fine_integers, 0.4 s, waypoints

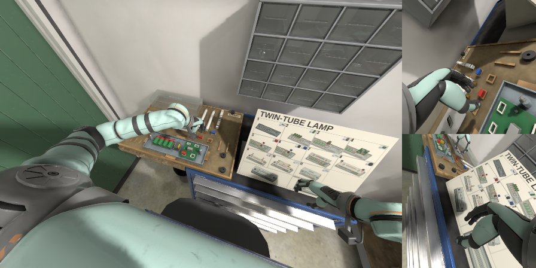R 281 -280 1060, 0 0 -100, 82 57 0, 37, tips 13 15 104, 20 64 106, 5 64 105. L 438 162 1054, 0 0 -100, -93 36 0, 27, tips 13 -19 104, 21 -59 105, 6 -59 105. Base. Head 18 52. Camera 64 23 1559, 58 19 -79, 31 -95 0
28150,-28027,106020,-14553,-27817,7,3704,1297,1458,10433,1980,6413,10561,523,6431,10533,43842,16182,105374,17721,-25917,-8,2700,1270,-1948,10413,2055,-5915,10526,590,-5902,10516,0,0,0,3152,9081

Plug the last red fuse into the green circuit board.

28162,-28068,105989,-14551,-27815,6,3699,1288,1479,10472,1983,6430,10563,523,6448,10538,45706,15361,103078,22047,-22403,-143,2681,1286,-1963,10410,2054,-5921,10524,589,-5908,10512,2,-6,0,3141,9076
